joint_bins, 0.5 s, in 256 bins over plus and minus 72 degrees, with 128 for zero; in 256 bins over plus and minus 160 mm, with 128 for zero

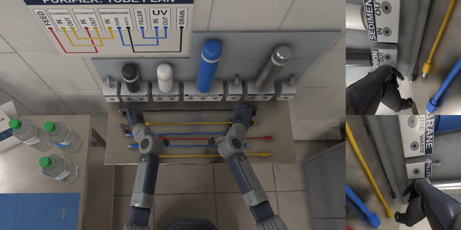R joints -3 28 -22 62 -51 -56 26, 649 -204 45, 25 -67 -70, 97 13 23, 30, tips 15 15 124, 15 78 125, 7 44 75, -10 40 66, -21 39 60. L joints 6 25 -15 66 -46 -49 8, 641 301 46, 19 71 -68, -98 13 -14, 35, tips 15 -12 124, 15 -81 125, 6 -44 75, -10 -40 67, -21 -39 60. Torso joints 698. Base. Camera 253 106 1212, 32 0 -95, 0 -100 0

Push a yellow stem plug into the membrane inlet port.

125 132 128 122 126 122 133 81 128 128 128 128 128 128 128 128 128 128 128 128 128 128 128 124 133 128 120 125 120 135 93 128 128 128 128 128 128 128 128 128 128 128 128 128 128 128 128 128 128 128
